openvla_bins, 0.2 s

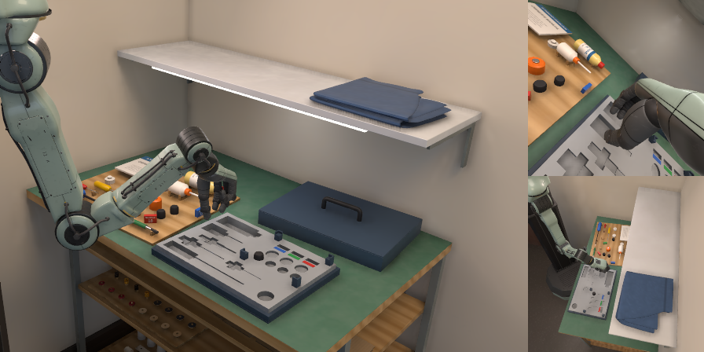R -139 91 1589, -6 92 40, 48 -32 82, 36, tips 20 29 149, 31 83 150, 8 84 150, -13 49 79. Base. Camera 1625, 6 -91 -40

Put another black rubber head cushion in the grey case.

103 116 151 129 118 123 80 128 128 128 128 128 128 128 128 128 128 128 128 128 128 128
